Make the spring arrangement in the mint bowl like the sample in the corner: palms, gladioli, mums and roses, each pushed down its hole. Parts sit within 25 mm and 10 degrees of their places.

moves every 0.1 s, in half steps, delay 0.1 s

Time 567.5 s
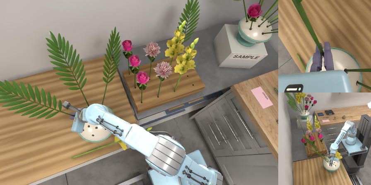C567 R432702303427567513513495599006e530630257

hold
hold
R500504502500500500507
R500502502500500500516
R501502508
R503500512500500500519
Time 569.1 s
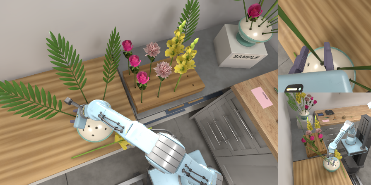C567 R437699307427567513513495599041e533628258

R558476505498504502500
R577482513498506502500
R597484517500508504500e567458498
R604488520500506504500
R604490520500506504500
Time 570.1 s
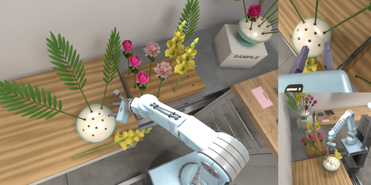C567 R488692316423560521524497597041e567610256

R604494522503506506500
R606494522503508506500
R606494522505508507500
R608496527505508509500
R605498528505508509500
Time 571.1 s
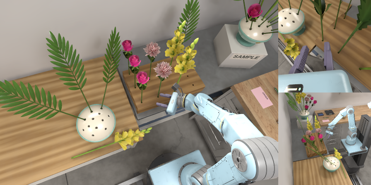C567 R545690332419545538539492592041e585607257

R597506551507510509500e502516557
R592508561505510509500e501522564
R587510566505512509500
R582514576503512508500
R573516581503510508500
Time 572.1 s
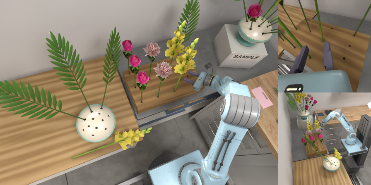C567 R585698374423534554556496583041e592625296

R528524604492508499500
R522526605490508499500
R516526605488506499500
R512526604486508496500
R509526600486508496500
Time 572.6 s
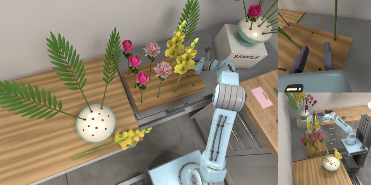C567 R591705402427540555561504579041e596642313

R499522580490506497500
R495518560492506499500
R495508530
hold
R498498502
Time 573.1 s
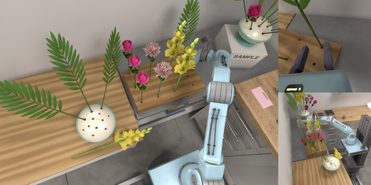C567 R591709415429544555564508576041e596653320

hold
R496500502
R481508508
R462516518
R447524524
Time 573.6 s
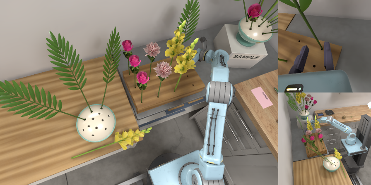C567 R586710418429544555564508576041e594654321

R443526524502500500500
R452520515
R466512502
R482502496
hold
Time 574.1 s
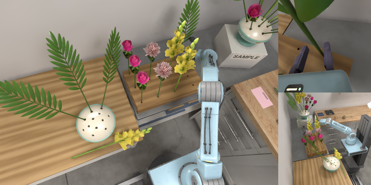C567 R575714420429543555564508576041e588658322

hold
R502500500500502500467
hold
hold
hold
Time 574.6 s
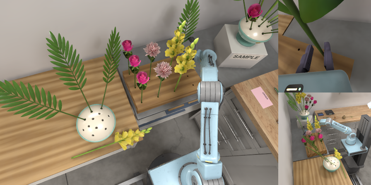C567 R575714420429543556565508576015e588657322

hold
hold
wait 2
R498476504
R497448510
R495424511
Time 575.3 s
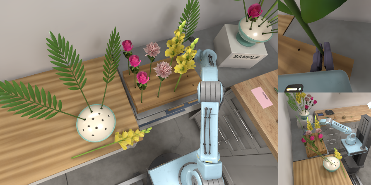C567 R575711421429543556565508576006e588656321

R495414511500500498500
R498410502501498494500
R505412489503498492500e493464477
R509400477503498490500
R508382467503498490500
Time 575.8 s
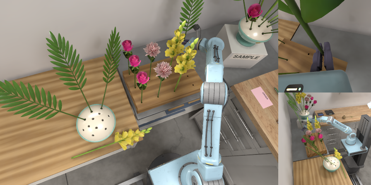C567 R575688421431546556564504577005e587646315

R507374460503498488500
R503376460503498490500
R497372457505498491500
R493374455505498491500
R485376452505496493500
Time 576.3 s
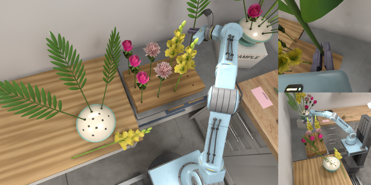C567 R576657411434550556563496578005e587634304

R478378449505494493500
R468384446505490493500
R456388443507488493500
R445398439507488495500
R431410434508486497500
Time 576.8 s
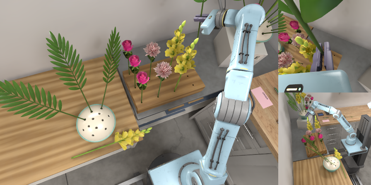C567 R567622395433552554556487582005e586623291

R415428430510482497500
R404448428510482497500
R394470427510482499500
R388486425510480499500
R388506425508480499500
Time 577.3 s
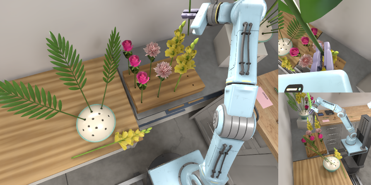C567 R545608378427549548543478588005e580616279

R389522429508482501500
R387534429508484501500
R391542429508486499500
R397550432508486499500
R397556432508486499500
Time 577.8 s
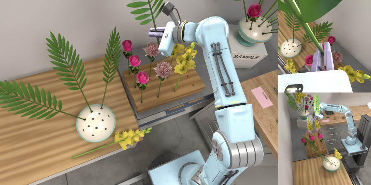C567 R512615356420546539528470591005e573609258

R399560432506488499500
R401562430506488499500
R407564431506490499500
R409568431504492496500e476500477
R410570429504492496500
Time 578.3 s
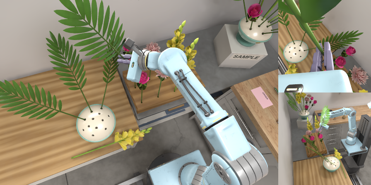C567 R486632337417544534518464592005e570608250

R410572427504492496500
R414572428505494494500
R416572426505494494500
R416574424503494494500
R420574424503496492500
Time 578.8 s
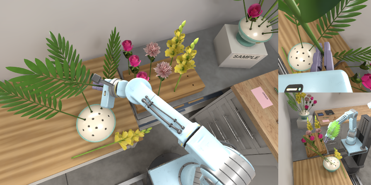C567 R464650319417547531511460591005e563609247

R421576420503496490500
R423576417503496490500
R427576417503498490500
R427576415503498490500
R430572411503500488500
